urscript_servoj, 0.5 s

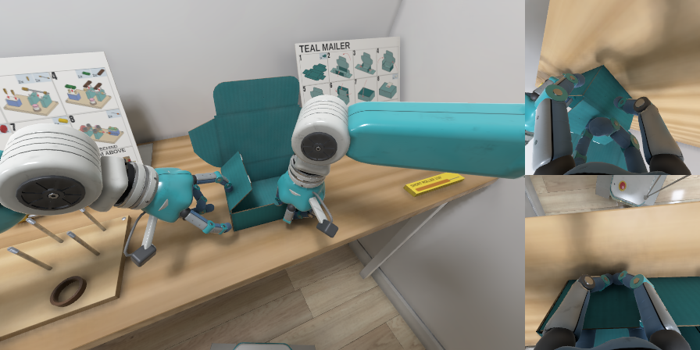R joints 47 21 -71 89 46 -79 12, 396 -60 833, 11 6 -99, 47 88 10, 1, tips 0 -7 123, 8 0 123, 0 7 123, -7 0 122. L joints 16 36 -48 116 30 -56 -1, 381 99 884, 41 -50 -76, -35 68 -64, 39, tips 0 12 123, 56 0 123, 0 -40 124, 17 0 79. Torso joints 569. Base. Head 1 43. Camera 156 1 1169, 73 1 -68, 1 -100 0
servoj([0.8192, 0.3724, -1.2352, 1.5510, 0.7983, -1.3798, 0.2109]) # right
rq_move(254) # right
set_thumb([0.000, -0.007, 0.123]) # right
set_index([0.008, 0.000, 0.123]) # right
set_middle([0.000, 0.007, 0.123]) # right
set_ring([-0.007, 0.000, 0.122]) # right
servoj([0.2751, 0.6249, -0.8346, 2.0185, 0.5227, -0.9776, -0.0095]) # left
rq_move(177) # left
set_thumb([0.000, 0.012, 0.123]) # left
set_index([0.056, 0.000, 0.123]) # left
set_middle([0.000, -0.040, 0.124]) # left
set_ring([0.017, 0.000, 0.079]) # left
set_torso([0.569])
set_base([0.000, 0.000, 0.0000])
set_head([0.0139, 0.7547])

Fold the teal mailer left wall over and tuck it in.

servoj([0.8085, 0.3591, -1.2467, 1.5085, 0.7947, -1.3551, 0.1961]) # right
rq_move(255) # right
set_thumb([0.000, 0.004, 0.116]) # right
set_index([-0.007, 0.000, 0.113]) # right
set_middle([0.000, -0.011, 0.112]) # right
set_ring([0.010, 0.000, 0.112]) # right
servoj([0.4301, 0.5044, -0.8808, 1.9241, 0.5452, -1.2448, 0.0518]) # left
rq_move(178) # left
set_index([0.057, 0.000, 0.123]) # left
set_middle([0.000, -0.040, 0.121]) # left
set_ring([0.018, 0.000, 0.079]) # left
set_base([0.000, 0.000, -0.0001])
set_head([0.0124, 0.7541])
